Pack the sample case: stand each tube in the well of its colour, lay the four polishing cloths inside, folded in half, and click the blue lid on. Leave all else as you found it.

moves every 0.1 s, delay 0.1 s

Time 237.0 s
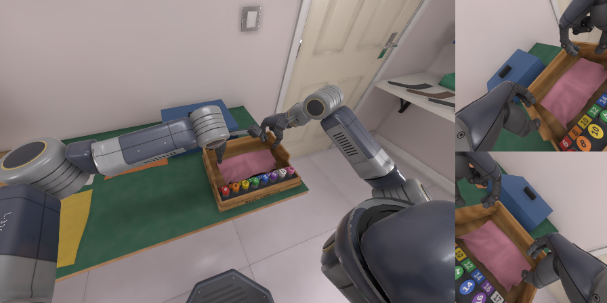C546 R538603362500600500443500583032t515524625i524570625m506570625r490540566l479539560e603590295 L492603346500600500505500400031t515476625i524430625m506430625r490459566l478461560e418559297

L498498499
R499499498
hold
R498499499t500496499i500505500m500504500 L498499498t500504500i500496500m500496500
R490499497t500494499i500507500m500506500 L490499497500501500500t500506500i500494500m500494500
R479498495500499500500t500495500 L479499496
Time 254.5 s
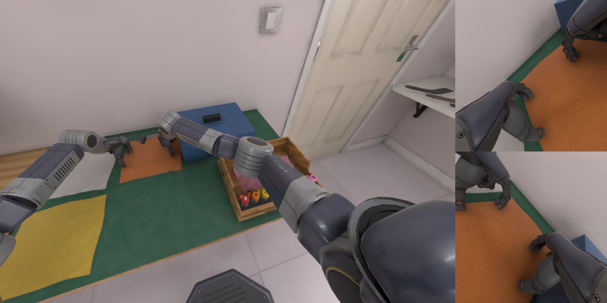C546 R433635385500600500442500581068t515505624i524588625m506587625r490540566l479539560e517582325 L389635372500600500515500401068t515495625i524412625m506413625r490460566l479461559e385582268

Rt500506500i500495500m500495500
Rt500505500i500495500m500495500 Lt500496500i500505500m500505500
Rt500505500i500495500 Lm500505500
Ri500495500m500500501 L501504497t500496500
Rt500505500i500495500 Lt500496500i500504500m500500501
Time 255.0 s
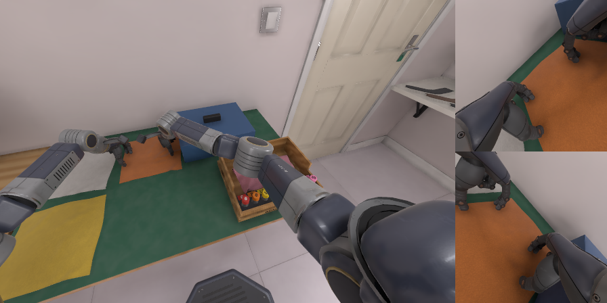C546 R433635385500600500442500581057t515512624i524582626m506586625r490540566l479539560e517582324 L389635372500600500515500401059t515491625i524418626m506415625r490460566l479461559e385581268

Ri500495500 Lt500496500i500505500
Rt500504500i500495500 L501505497t500496500
Rt500504500i500495500 Lt500496500i500506500
Ri500494500 Lt500496500i500506500
Rt500504500i500494500 Lt500496500i499507500
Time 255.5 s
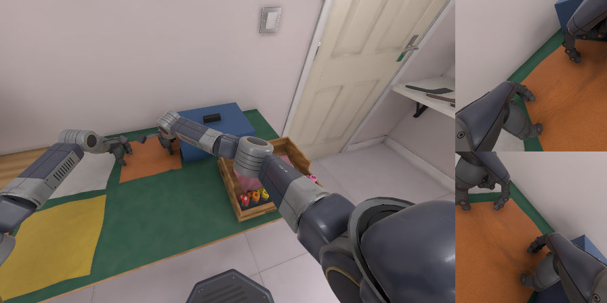C546 R433635385500600500442500581050t515517624i524577626m506587625r490540566l479539560e517582325 L389635372500600500515500401052t515486625i524424626m506414625r490460566l479461559e385581268

Lt500496500i499508499
Rt500503500i500498499 Lt500496500
Rt500503500 Lt500496500i500503499
Rt500503500 Lt500495500
Rt500504500 Lm500501500
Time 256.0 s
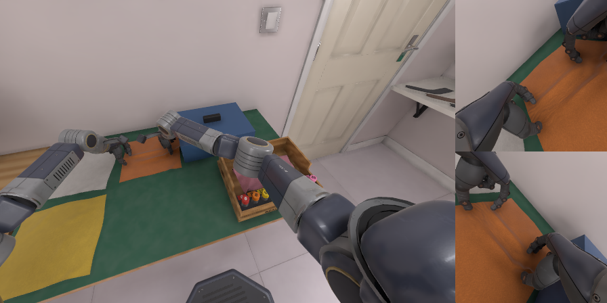C546 R433635385500600500442500581046t515520624i524574625m506587626r490540566l479539560e517582325 L389635372500600500515500401046t515483625i524430625m506413625r490460566l479461559e385581268

Lt500495499
R502505499t500504500m500499500 Lt500494499m500501500
Rt500504500 L500504499m501500500
Rt500505500
Rm500499500 Lt500497500
Rt500506499 L501504498t499497500
R502504499i499498500m500497500 Lm500500501
Rt501517496i499493499m500491499r500500498l500500498 L501505499t499496500
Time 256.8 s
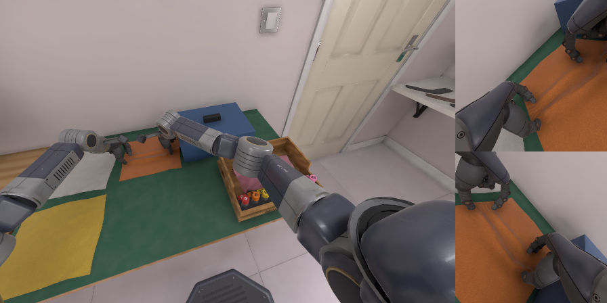C546 R433635385500600499442501581045t515522625i524574625m506588625r490540566l479539560e516582325 L389635372500600499515499401042t516477624i524429625m506412625r490460566l479461559e385581269

Rt502525492i499488498m500486498r500500497l501500497
R502504499t503524491i499488497m500484498r500500497
Rt502516494i499490498m500486498r500500497l501501497 L501504498t500495499
R502503499t501508498i499493499m500489499r500500497
R502504499t500505499i499494499r500500497l500500498 Lt500495499
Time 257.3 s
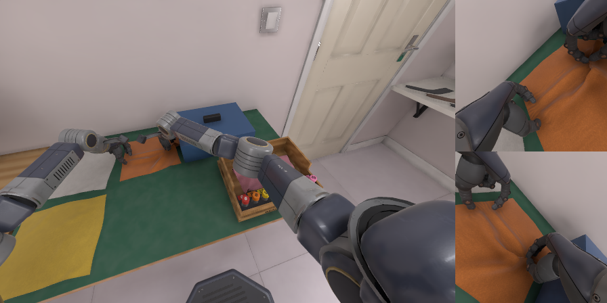C546 R433635385500600499441500581004t517549616i523561623m506576623r490540563l479539557e517582324 L389635372500600499515499401041t515476625i524428625m506412625r490460566l479461559e385581268

Rt500507498i499492498m500492499r500500497l500500498 Lt500497500
R503504499t501508497i499491498m500494499l500500498 L501503499
R503505499t501509497i499490498m499494499r500501497l500501498 L501504499t500498500
Rt501509496i499489497m499495499l500501498 Lt500497500
Rt501511496i499488497m500496499
